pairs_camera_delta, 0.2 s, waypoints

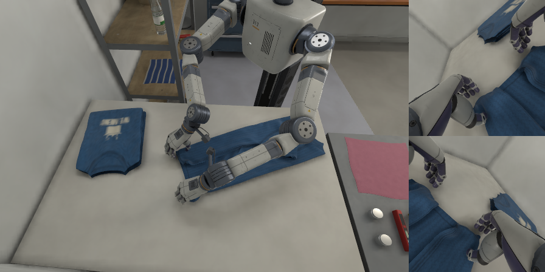R -110 73 917, 0 55 83, -89 39 -26, 51, tips 15 14 124, 21 80 126, 4 79 125, -13 80 122, -28 82 109. L -55 226 818, -2 54 84, 99 -11 9, 50, tips 15 -14 125, 21 -79 125, 4 -80 125, -13 -79 121, -27 -82 109. Base. Camera 1641, -2 -54 -84

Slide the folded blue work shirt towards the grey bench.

R: position x=+2 y=+6 z=+6 rotation rx=-0.1 ry=-0.1 rz=+0.0 grip=-1 thumb thumb_x=+0 thumb_y=+0 thumb_z=+0 index index_x=+0 index_y=+0 index_z=+0 middle middle_x=+0 middle_y=+0 middle_z=+0 ring ring_x=+0 ring_y=+0 ring_z=+0 | L: position x=+1 y=+4 z=+5 rotation rx=+0.1 ry=+0.7 rz=+0.2 grip=-1 thumb thumb_x=+0 thumb_y=+0 thumb_z=+0 index index_x=+0 index_y=+0 index_z=+0 middle middle_x=+0 middle_y=+0 middle_z=+0 ring ring_x=+0 ring_y=+0 ring_z=+0 little little_x=+0 little_y=+0 little_z=+0 | base forward=+0 left=+0 turn_left=+0.0
